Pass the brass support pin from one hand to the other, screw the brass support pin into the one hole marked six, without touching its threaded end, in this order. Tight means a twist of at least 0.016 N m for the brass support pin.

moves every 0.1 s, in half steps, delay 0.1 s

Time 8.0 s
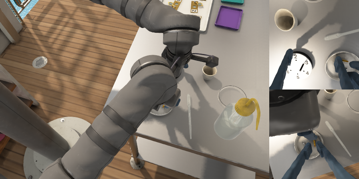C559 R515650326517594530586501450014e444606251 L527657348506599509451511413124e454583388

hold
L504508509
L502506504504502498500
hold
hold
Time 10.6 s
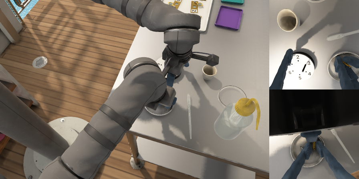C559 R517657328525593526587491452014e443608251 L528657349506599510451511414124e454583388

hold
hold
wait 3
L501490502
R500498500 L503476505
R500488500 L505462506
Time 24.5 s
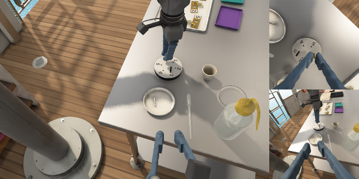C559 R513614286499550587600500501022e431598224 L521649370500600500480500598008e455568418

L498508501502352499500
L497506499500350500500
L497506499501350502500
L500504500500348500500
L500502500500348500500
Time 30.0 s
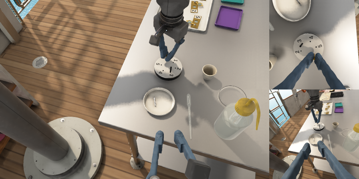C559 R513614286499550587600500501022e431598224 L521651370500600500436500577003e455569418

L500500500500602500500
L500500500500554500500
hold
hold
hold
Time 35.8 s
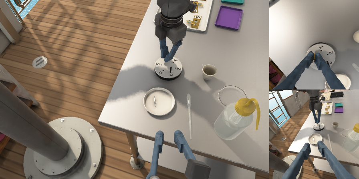C559 R513614286499550587600500501022e431598224 L521652370499600500544500410003e454577419

L500500500498650501500
L500500500498650501500
L502500499500652500500
L500500500499652498500
L500500500499652498500
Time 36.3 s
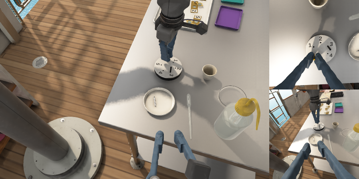C559 R513614286499550587600500501022e431598224 L521652370499600500439499421003e455574419

L500500500498652501500
L500500500500652500500
L499500498500650500500
L499500498500650500500
L499500498500650500500
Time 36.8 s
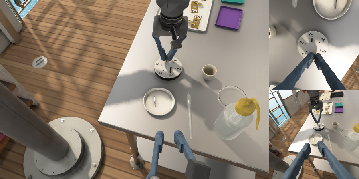C559 R513614286499550587600500501022e431598224 L521652370500600500402500521003e455571419

L499500498498652501500
L499500498498652501500
L500500500500626500500
L500500500500578500500
hold
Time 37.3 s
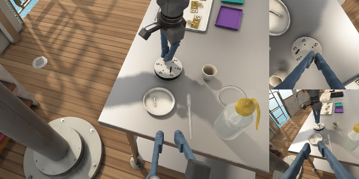C559 R513614286499550587600500501022e431598224 L521652370499600500473500596003e455568418

hold
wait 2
L500500500500500500510
L500500500500500500503
L500500500500472500500e499508503
L500500500500426500500e500512504
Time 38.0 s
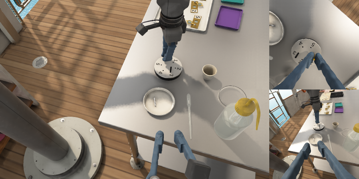C559 R513614286499550587600500501022e431598224 L521652370499600500487500599003e455568418

L500500500500382500500e500514504
L500500500502358499500e499512503
L500498500502350499500
L500500500500348500500
L500500500500348500500
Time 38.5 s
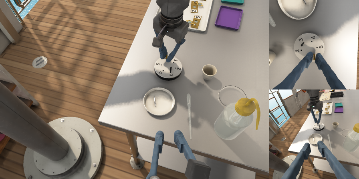C559 R513614286499550587600500501022e431598224 L521651370500600500415500553008e455570418

L500500500500348500500
L500500500500350500500
L500500500500350500500
L500500500500348500500
L500500500501348502500
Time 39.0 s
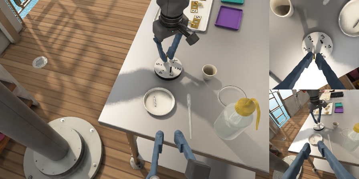C559 R513614286499550587600500501022e431598224 L521652370500600500410499457008e455573419

L500500500501348502500
L500500500503350501500e498520501
L500500500502350499500
L500502500502348499500
L501500502502348499500
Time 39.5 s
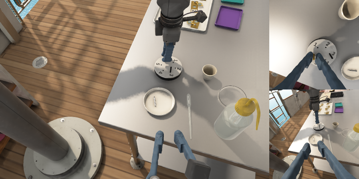C559 R513614286499550587600500501022e431598224 L521652370499600500511500401008e454576419

L500500500500348500500
L500500500500350500500
L500500500500350500500
L500500500501350502500
L499500498501348502500
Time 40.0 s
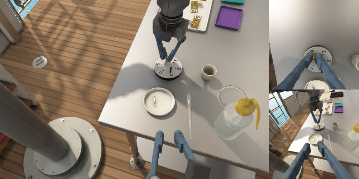C559 R513614286499550587600500501022e431598224 L521652370500600500594500466008e454580420

L500500500501348502500e497526495
L500502500500348500500e496530495
L500502500502348499500
L500500500502350499500
L500500500501376502492
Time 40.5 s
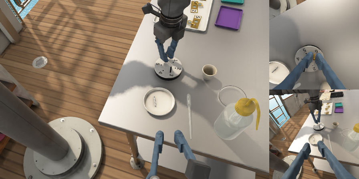C559 R513614286499550587600500501022e431598224 L521652370500600500572500570008e453585419

L500500500500424500500
hold
L499500498500492500500
hold
hold
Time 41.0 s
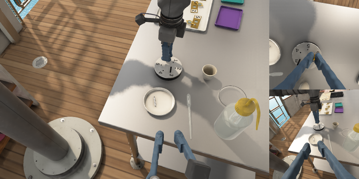C559 R513614286499550587600500501022e431598224 L521652370500600500534500594004e453588418

L500500500500526500500
L500500500500574500500
L500500500500618500500
L500500500500642500500
L500500500500650500500
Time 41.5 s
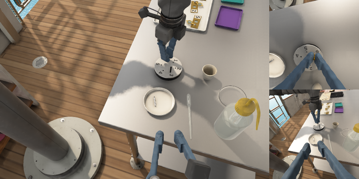C559 R513614286499550587600500501022e431598224 L521652370499600500563501577003e453586419

L500500500500652500500
L500500500500652500500
L500500500499650498500
L500500500499650498500
L500500500497650499500
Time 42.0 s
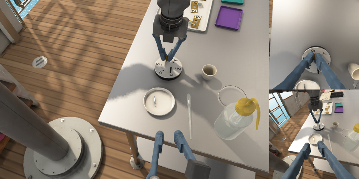C559 R513614286499550587600500501022e431598224 L521652370499600500597501477003e454581419

L500500500500652500500e502486499
L500500500500652500500
L500500500500652500500
L500500500500650500500
L502500499500650500500
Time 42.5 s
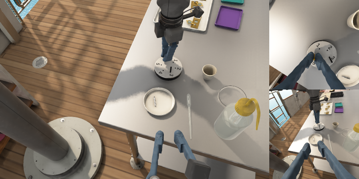C559 R513614286499550587600500501022e431598224 L521652370499600500523500403003e454577419

L502500499499650498500
L502500499497652499500
L500500500497652499500
L500500500498652501500
L500500500500652500500
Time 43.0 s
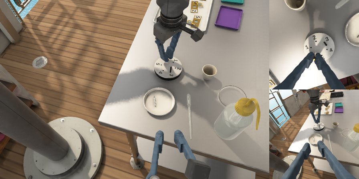C559 R513614286499550587600500501022e431598224 L521652370500600500416500446003e455573419

L499500498500650500500
L499500498500650500500
L499500498500650500500
L499500498500652500500e501496497
L499500498498652501500
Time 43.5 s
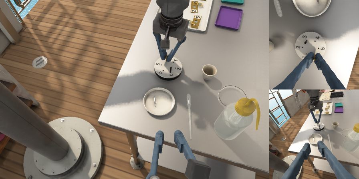C559 R513614286499550587600500501022e431598224 L521652370500600500414500551003e455570418

L499500498498652501500
L499500498498624501500
L499500498500578500500
hold
hold
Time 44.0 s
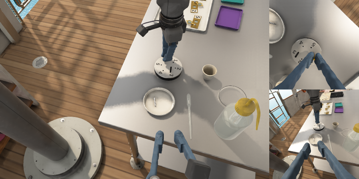C559 R513614286499550587600500501022e431598224 L521652370499600500485500599003e455569418

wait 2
L500500500500498500510
L500500500500498500503
L500500500500472500500
L500500500500426500500
L500500500500382500500
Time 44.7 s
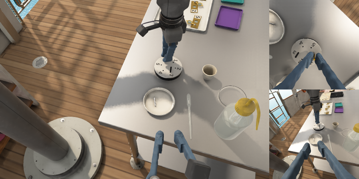C559 R513614286499550587600500501022e431598224 L521652370499600500480500598008e455569418

L500498500500358500500
L500498500500350500500
L500500500500348500500
L500500500502348499500
L500502500502348499500
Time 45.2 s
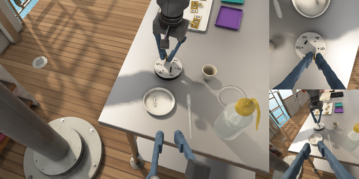C559 R513614286499550587600500501022e431598224 L521652370499600500405500532008e455570418

L500500500500350500500
L500500500500350500500e498520505
L501500502500348500500
L500500500501348502500
L500500500500348500500
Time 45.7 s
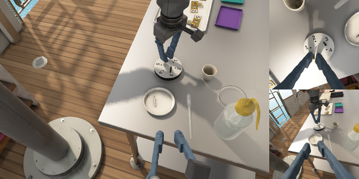C559 R513614286499550587600500501022e431598224 L521652370499600500429499429008e455573419

L500500500502350499500
L500502500502350499500
L500500500501348502500
L500500500501348502500
L500500500500348500500
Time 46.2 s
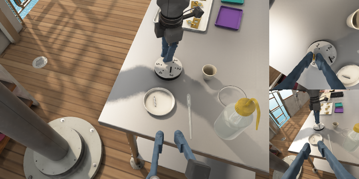C559 R513614286499550587600500501022e431598224 L521652370499600500533500405008e454577419

L500502500502350499500e498524501
L500500500502350499500e497526499
L500500500501348502500
L500500500501348502500
L501500502500348500500
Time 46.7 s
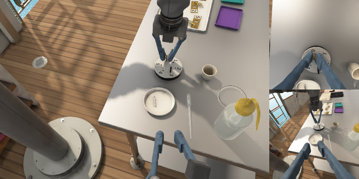C559 R513614286499550587600500501022e431598224 L521652370500600500599500488008e454581419

L500500500502350499500
L500500500502350499500
L500500500501350502500
L500502500500376500492
L500500500500422500500
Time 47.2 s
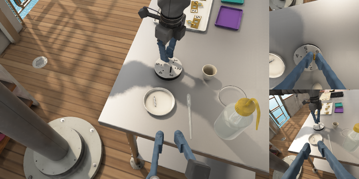C559 R513614286499550587600500501022e431598224 L521652370499600500555500583008e453586419

hold
hold
hold
hold
L500500500500528500500
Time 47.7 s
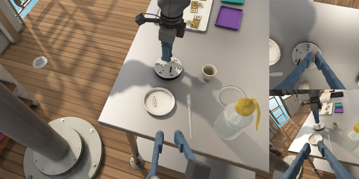C559 R513614286499550587600500501022e431598224 L521652370500600500534500594004e453587419

L500500500500574500500
L500500500500618500500
L500500500500642500500
L500500500500650500500
L500500500500650500500
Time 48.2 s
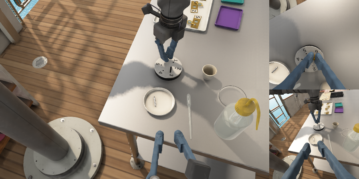C559 R513614286499550587600500501022e431598224 L521652370500600500579500562003e453584419

L500500500500650500500e503484501
L500500500500650500500
L500500500500652500500
L500500500498652501500
L500500500498652501500
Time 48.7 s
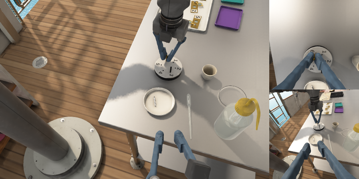C559 R513614286499550587600500501022e431598224 L521652370499600500585501447003e454580419

L500500500497650499500
L500500500499650498500
L500500500499650498500
L500500500500652500500
L500500500500652500500
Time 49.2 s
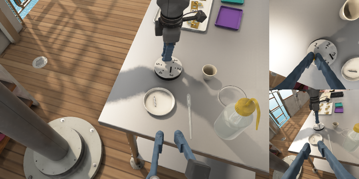C559 R513614286499550587600500501022e431598224 L521652370500600500490500401003e454576419

L500500500500652500500
L500500500497650499500
L500500500498650501500
L500500500498652501500
L500500500500652500500e501494497
